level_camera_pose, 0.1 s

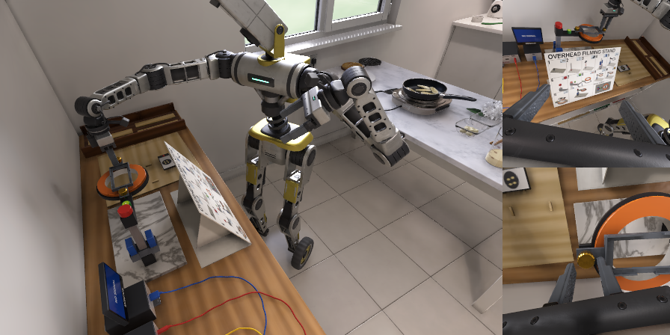R -535 585 789, -1 100 0, 58 0 -81, 34. L 73 403 666, -80 59 10, 7 -8 99, 110. Base. Camera 849, -3 64 77, 100 5 0
R366646447499600500558500419034 L518601417420559510507492599110 B500500500

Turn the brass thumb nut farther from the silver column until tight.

R367647447500600500580500440034 L518601416
